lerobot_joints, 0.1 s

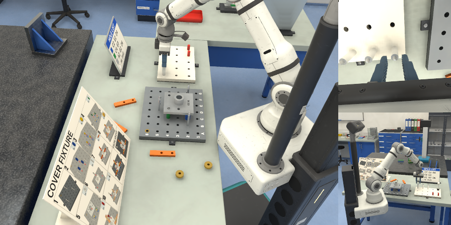R joints -23 40 94 0 46 -39, 589 228 944, 0 0 -100, -89 46 0, 28. Torso joints 543. Base. Camera -497 772 1816, 63 -34 -70, -44 -90 4
{"j1.pos": -23.2, "j2.pos": 39.7, "j3.pos": 94.4, "j4.pos": 0.1, "j5.pos": 45.8, "j6.pos": -39.1, "grip.pos": 25, "t1.pos": 543.5, "forward.pos": 0.0, "left.pos": 0.0, "turn_left.pos": 0.0}

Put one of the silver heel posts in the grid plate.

{"j1.pos": -23.3, "j2.pos": 41.7, "j3.pos": 95.0, "j4.pos": 0.1, "j5.pos": 43.3, "j6.pos": -39.0, "grip.pos": 25, "t1.pos": 543.4, "forward.pos": 0.2, "left.pos": 0.0, "turn_left.pos": 0.0}
